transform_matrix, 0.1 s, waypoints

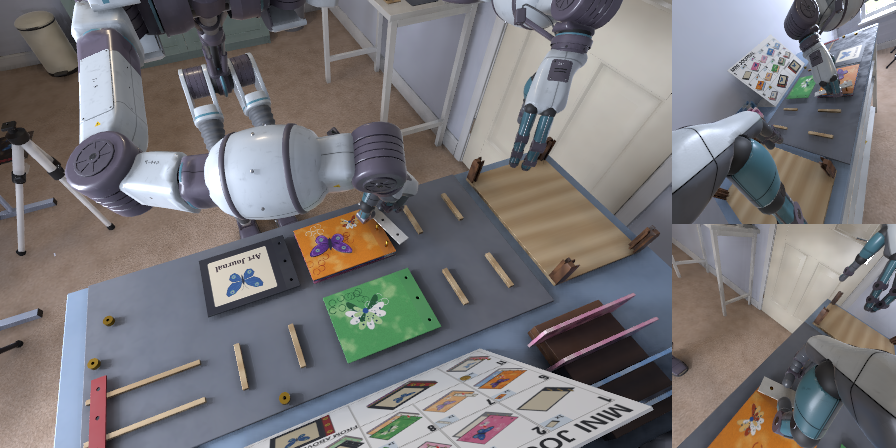R 717 163 842, -10 -25 -96, -20 95 -23, 8, tips 24 36 134, 28 73 135, 8 56 78. L 733 490 941, -1 0 -100, -72 69 0, 119, tips 22 14 152, 30 -130 154, 6 -130 154. Base. Camera 1129 -100 1449, -56 23 -80, 41 91 -3
right matrix: -0.975 -0.199 -0.103 0.717 -0.168 0.954 -0.249 0.163 0.148 -0.225 -0.963 0.842; gripper: 0.008; thumb: 0.024 0.036 0.134; index: 0.028 0.073 0.135; middle: 0.008 0.056 0.078
left matrix: -0.694 -0.720 -0.006 0.733 -0.720 0.694 0.000 0.490 0.004 0.004 -1.000 0.941; gripper: 0.119; thumb: 0.022 0.014 0.152; index: 0.030 -0.130 0.154; middle: 0.006 -0.130 0.154
base: 0.000 0.000 0.000

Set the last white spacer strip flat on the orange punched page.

right matrix: -0.983 -0.139 -0.119 0.717 -0.107 0.964 -0.242 0.161 0.148 -0.226 -0.963 0.842; gripper: 0.000; thumb: 0.025 0.042 0.131; index: 0.028 0.070 0.134
left matrix: -0.694 -0.720 -0.006 0.733 -0.720 0.694 0.000 0.489 0.004 0.004 -1.000 0.942
